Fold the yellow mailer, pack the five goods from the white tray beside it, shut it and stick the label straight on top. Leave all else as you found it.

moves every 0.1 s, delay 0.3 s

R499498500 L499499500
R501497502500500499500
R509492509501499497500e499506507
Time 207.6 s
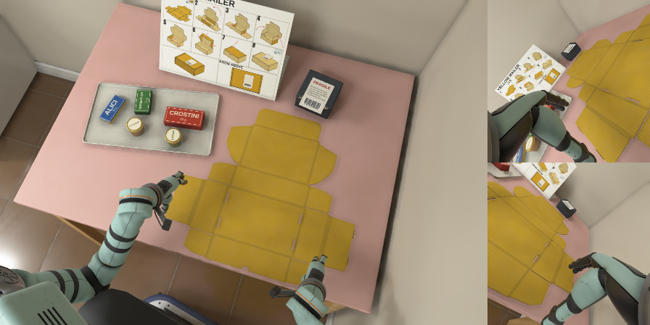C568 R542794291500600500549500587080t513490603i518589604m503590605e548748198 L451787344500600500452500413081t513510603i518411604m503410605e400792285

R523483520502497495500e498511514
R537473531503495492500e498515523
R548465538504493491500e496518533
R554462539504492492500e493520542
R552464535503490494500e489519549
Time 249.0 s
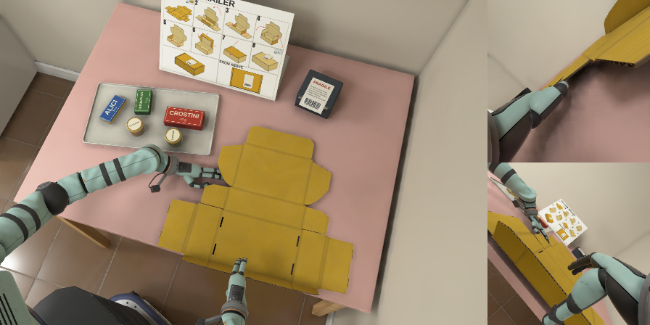C568 R495799290507594534518466592080t513493604i518585605m503586606e474806193 L465832369532594489405531494035t546423557i522380581m504372586e365788341

R516496525486491501500 Lm500500501
R515495524487491501500 Lm499502504
R513496521489492501500 Lm499504506
R510496517491494501500 Lm498503504
R505497509495497500500 Lm499502502
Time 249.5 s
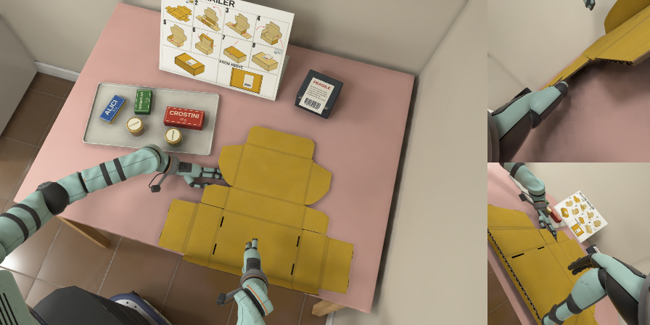C568 R504796301501600510504490599080t513493604i518585605m503586606e493792209 L465832370532594489405531494035t546423557i522380581m504371585e365788341

R501498502 Li500499500m499497496
Lt501500500i500501503m499494492
Lt502500500i500502503
R500500501 Li500501501m500495492
R506510504500502500500 Lt504500501i500499499m501495492
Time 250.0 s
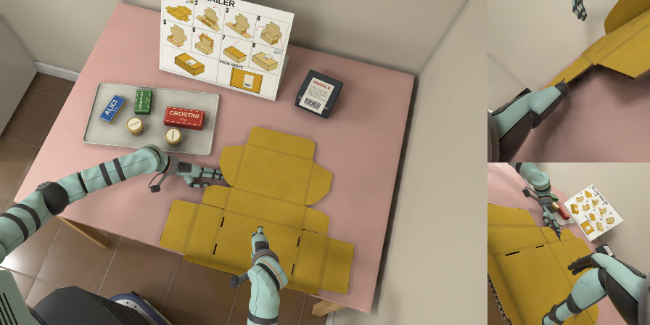C568 R508795307500600499496501600080t513493604i518585605m503586606e498783221 L465832370532594489405532494035t546423557i522379581m503372587e365788341

R511520506500504500500 Li500498498m501495492
R510527505 Lt502499501m501495491
R506529503500502499500e488515504 Lt500498501m501496492
R503529501 Lt500498501i500500499m500497495
R500528500 Lt502500500m499498497
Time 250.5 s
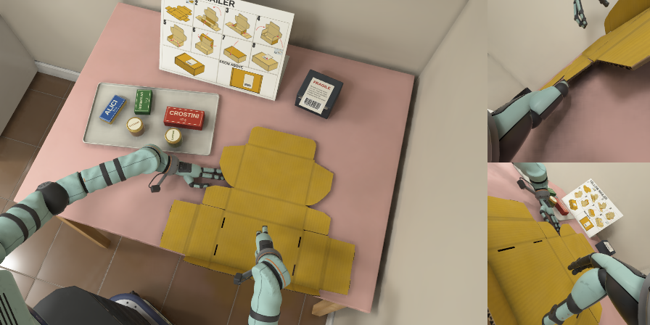C568 R511801309499600499500501600080t513493604i518585605m503586606e497785222 L465832370532594489405531494038t549423558i522379582m504366578e365788341

R499527499 Lt501501500m499501501
R499525499 Li500497496m498505507
R499515499 Lt499501500m499510513
Lt502501500m499515516
Rm500499500 Lt506501499m501514514
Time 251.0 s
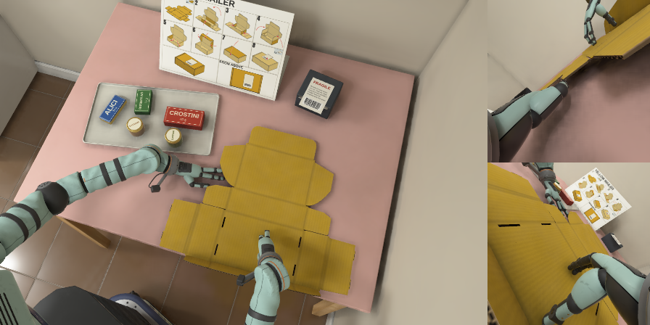C568 R513818310500600498501502600080t513493604i518585605m503586606e491792221 L465832370532594489405531494037t551422559i522381584m504365577e365788341

Lt503500500m502512511
Lt499500500i501496495m503508508
R499503500 Lt497500500i501495493m504504504
R499506499 Lt496500499m504501500
R499508499m501499501 Lt494501499i501495493m504498498
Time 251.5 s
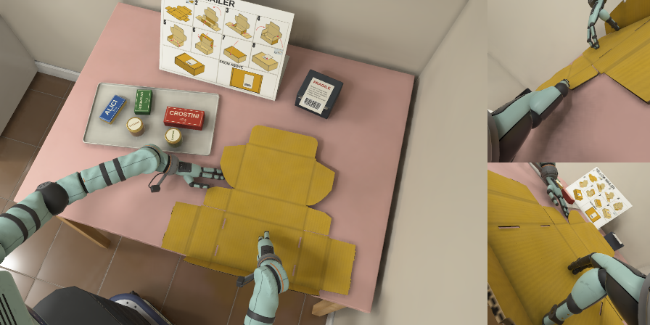C568 R513820310500600499501501600080t513493604i518585605m503587605e490794221 L465832370533594490405532494033t554423558i522380583m503375590e365788341

R500509499 Li501495493m503496495
R500511499 Li501495492m500495493
Rt500501500m501499502 Li501496493m498497495
R499511498 Li501496492m497497496
Rm501499503 Lm498499498
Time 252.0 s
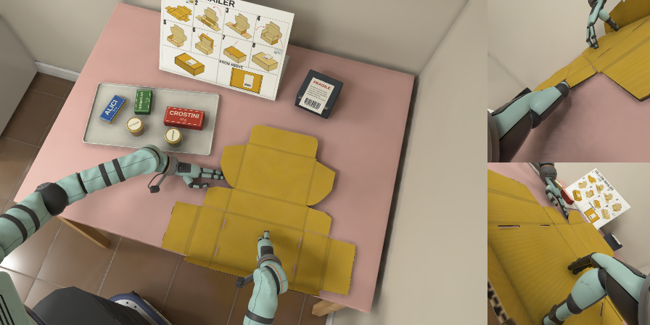C568 R513821310501600501501499600080t513492604i518585605m503586604e489794220 L464832369532594489405531494038t546424558i523376578m507371586e365788341

Rt500502501 Lt501499500i502496493
Rt500503501 Lm499499499
R500512498m502499503 Li502496493
R500513499 Lt500500499
Ri500501500m502499503 L503498500i501496493m500501500
Rt500503501 L509498501500501500500i501497494m500501501
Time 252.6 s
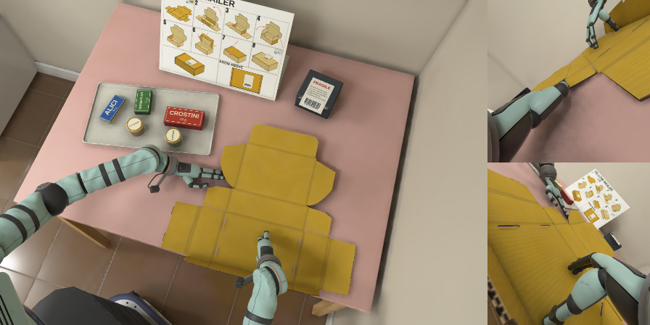C568 R513821310501600502502498600080t513492604i518585605m503586604e489794220 L464832369532594489405531494038t546423558i523375576m504371586e366788341

Rt500504501 L515496502500503500500i500497495m500501501
Ri500499500m502500503 L516491501500503499500t501500500i499498496
L514485500500503498500t501500501i499498497
L510476496500505497500t499500500i500501500
L507468491499507496500i501504505
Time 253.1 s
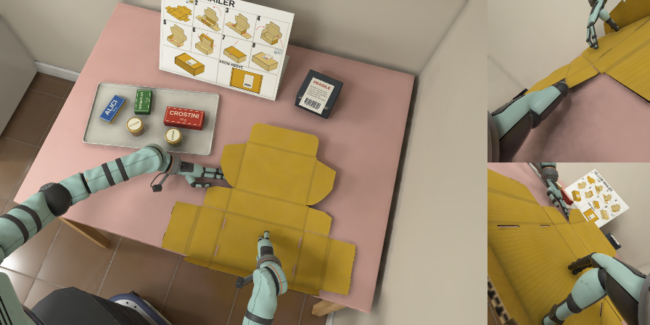C568 R513821310502600502502498600080t513492604i518586605m503585605e489794220 L467832370532594489405531496038t546423557i523375575m503371585e370786340

Rt499505501 L505464488498508496500i503506507
L504464485497510498500i505506506
Rm501501503 L504467481495513500500t501500500i506502502
L503471477493514502500i506496496
Rt499505501 L501475473493514503500i505491490
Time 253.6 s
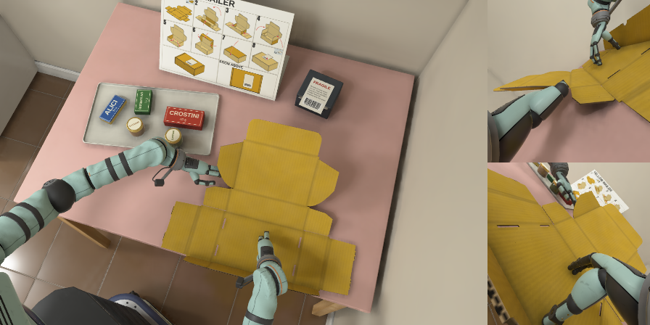C568 R513820310502600503502497600080t513492604i518585605m504585605e489794220 L472819366535592484407536505034t546423557i521382584m503371586e372782342

L497480470493512504500i502488485
Rt499506500 L495485468492510504500t499500500i500488484
L495490466492509503500t501500501i498488484
L494498465493508503500t501499502i498493488
Rt499505500 L492504466494506502500t499498502i500499499
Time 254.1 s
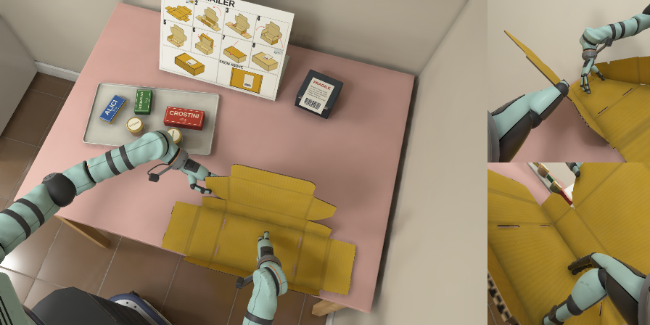C568 R513820310502600503502497600080t513493604i518585605m503585606e489794220 L471805353526591467409534522034t547424557i524384586m503371586e374777344

L492508469495505502500t497497502i503505508
L493510473495504502500t497497501i508506510e492509497
Rt499503501m501500501 L496507484t500497500i510510513m502501500
Lt505499499i510513515
L501500500t511501497i507514515
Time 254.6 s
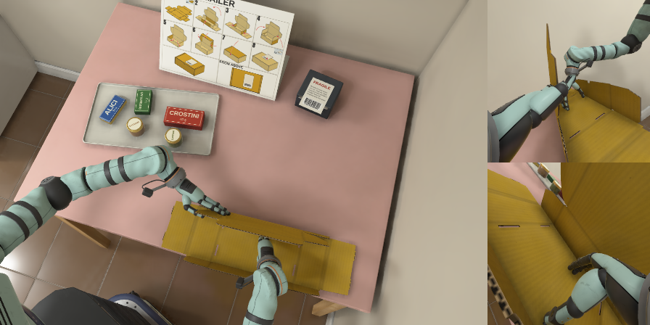C568 R513820310501600502502497600078t513495604i518585605m504586606e489794220 L467804334517587454410533529038t547422559i520372571m502371585e371782343

Lt516505496i502513513m500499500
R499514498t500504500
hold
hold
Lt500497493i494497496
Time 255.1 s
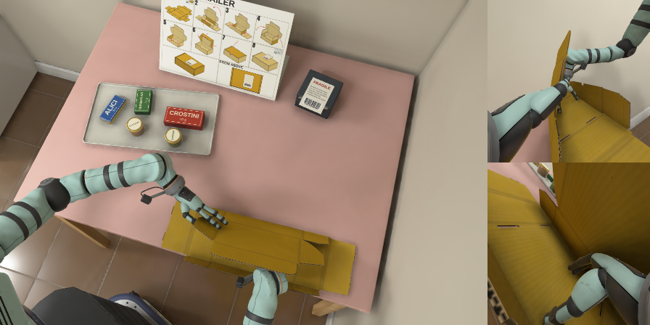C568 R513820310501600502502498600078t512494604i518585605m503585605e489794221 L466805329516586451410534529034t557422558i527380582m504371585e370783343

Lt497496492i490495492
Lt496497495i487495492
Lt496498498i490498495
Lt496499498i498502503m500500499
Lt496499498i506503506m500498497
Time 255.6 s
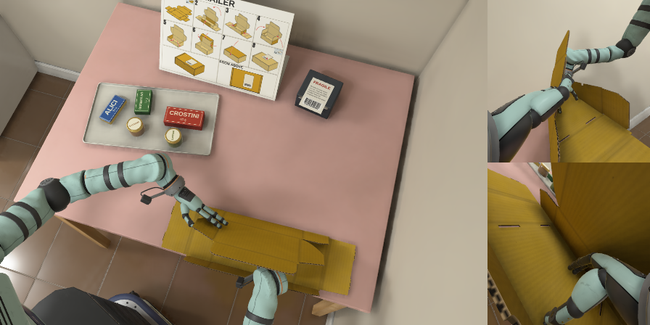C568 R513820310501600502502498600078t512495603i518585605m503586605e489794220 L466805329516586451411534529036t564423551i522378579m504371586e369783343

Lt496499497i508504506m501498496
Rt501503501m501499503 Lt496498497i513507509m502501500
Lt497497496i513510510m501502502
Lt497498497i512512511m500502503
Lt497499499i512510508
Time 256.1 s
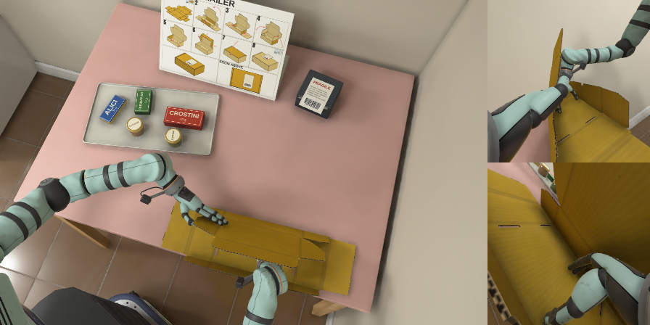C568 R513820310501600502502498600078t512495603i518585605m503586605e489794220 L466805329516586451411534530036t559421548i517377578m503369582e369783343

Lt498500501i510509507
hold
L500499503
Rm501500502 L503494515502500499500
L506490528504499498500
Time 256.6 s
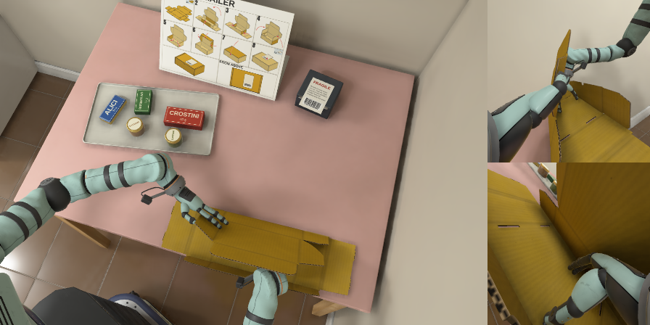C568 R513820310501600502501498600078t513495604i518585605m504586605e489794220 L466805329516586451410533529032t559420545i526381583m504371585e370783343

L509492539506497498500
L511498545508493497500t497500501i489496496
L511507546509490496500t498500503i487492493
L508516543510488496500t498501503i487491489
Rt501503500 L502524538510486497500t499500501i487494490
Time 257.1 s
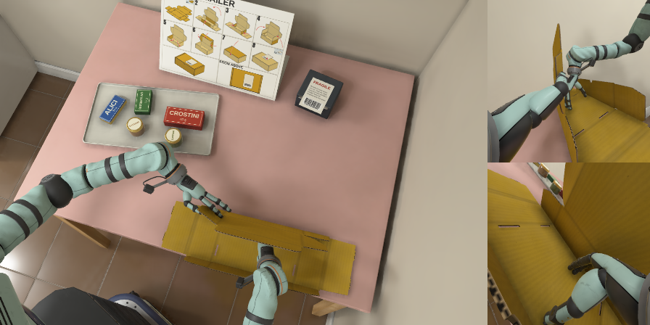C568 R513820310501600502501498600078t513495604i518585605m503586605e489794220 L469802340519588456410534528031t560421546i532384585m504371585e373779344

Rm501499501 L495526531509485498500i492498496
L494516518506490499500i502502503
L498505507i508505508
Rt502503501 Li508505507m501500500
hold
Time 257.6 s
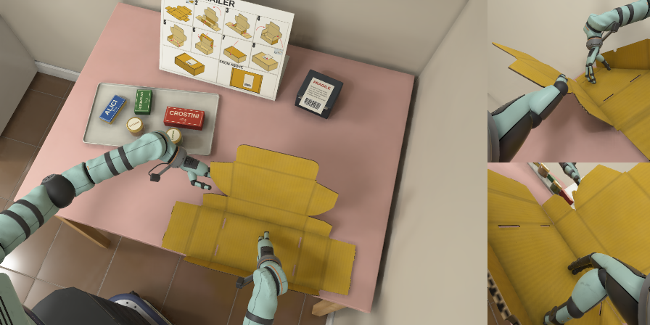C568 R513820310501600502501498600078t513495604i518585605m503586605e489794220 L471811362532592477407536513036t557421548i513374573m503371585e372780344

Li504502502
Li504502502
Li504501502
Rm501499503
Li499499499
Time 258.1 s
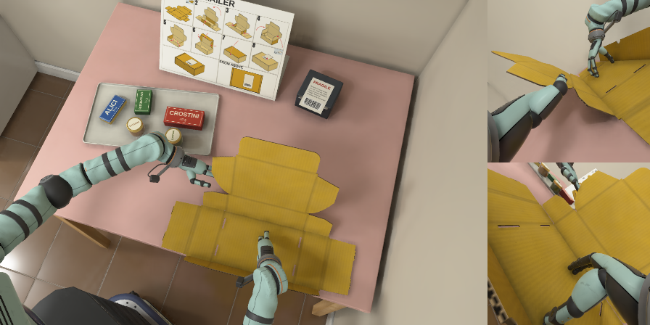C568 R513820310501600501501499600078t513494604i518585605m503586604e489794221 L471813363533592480407536511033t557421548i522380581m504371585e371781344

Rt502503500 Li497499499
Li497499498
Li499498497
hold
Li500497496
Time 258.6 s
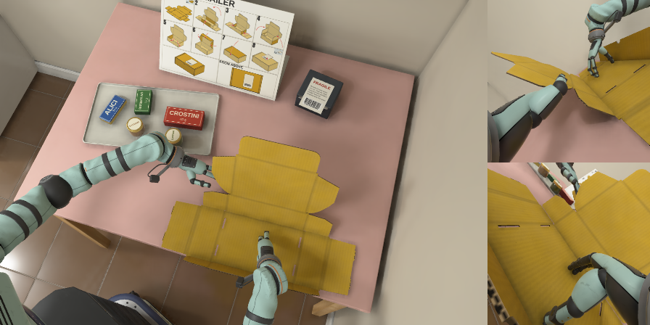C568 R513820310501600502501498600078t513495604i518585605m503586605e489794220 L471813363533592480407536511032t557421548i524381583m504371585e371781344

hold
Rt502503501
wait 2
L494503503501497501500
L487506506503494502500
Rt502503500 L484507507504494502500
L482507507504494503500
L473505507505492505500
L463503507506491507500
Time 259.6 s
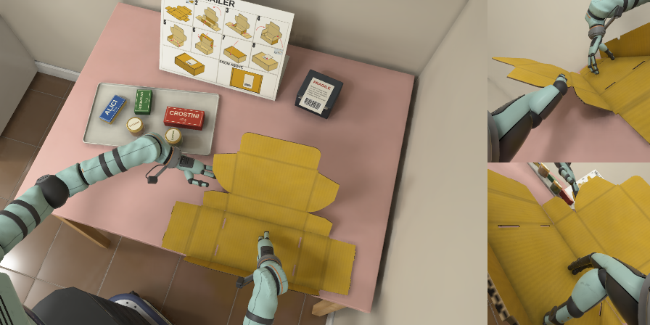C568 R513820310501600502501498600078t513495604i518585605m503586605e489794220 L468814365533593483406534507033t557421548i522380582m504371585e367782345

L462501506506492508500
L468501505505494508500
Rt503503501 L482501503503496505500
L495500501
hold
